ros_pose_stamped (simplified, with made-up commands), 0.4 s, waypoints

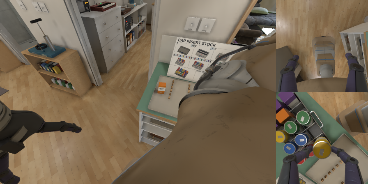R -92 -651 156, -10 7 -99, 53 85 1, 47, tips 0 -32 146, 0 31 146. L 282 24 310, 0 0 -100, 0 -100 0, 126, tips 0 75 146, 0 -74 147. Base. Head -50 48. Camera 69 -64 609, 43 -51 -75, -77 -64 0
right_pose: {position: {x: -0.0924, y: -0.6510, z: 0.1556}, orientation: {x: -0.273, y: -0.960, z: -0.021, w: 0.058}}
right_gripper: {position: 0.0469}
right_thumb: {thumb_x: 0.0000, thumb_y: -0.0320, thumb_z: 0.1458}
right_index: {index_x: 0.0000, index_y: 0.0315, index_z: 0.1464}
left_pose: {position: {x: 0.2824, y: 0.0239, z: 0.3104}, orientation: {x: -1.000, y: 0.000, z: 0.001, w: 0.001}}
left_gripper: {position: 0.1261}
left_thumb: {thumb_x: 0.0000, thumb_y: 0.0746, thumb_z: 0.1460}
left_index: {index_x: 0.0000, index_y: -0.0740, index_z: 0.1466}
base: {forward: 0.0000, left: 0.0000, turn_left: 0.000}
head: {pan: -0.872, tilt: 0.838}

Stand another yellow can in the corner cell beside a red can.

right_pose: {position: {x: -0.0920, y: -0.6502, z: 0.1167}, orientation: {x: -0.273, y: -0.959, z: -0.021, w: 0.068}}
right_gripper: {position: 0.0332}
right_thumb: {thumb_x: 0.0000, thumb_y: -0.0189, thumb_z: 0.1427}
right_index: {index_x: 0.0000, index_y: 0.0134, index_z: 0.1422}
left_pose: {position: {x: 0.2820, y: 0.0240, z: 0.3105}, orientation: {x: -1.000, y: 0.000, z: 0.001, w: 0.000}}
base: {forward: 0.0005, left: 0.0002, turn_left: 0.000}
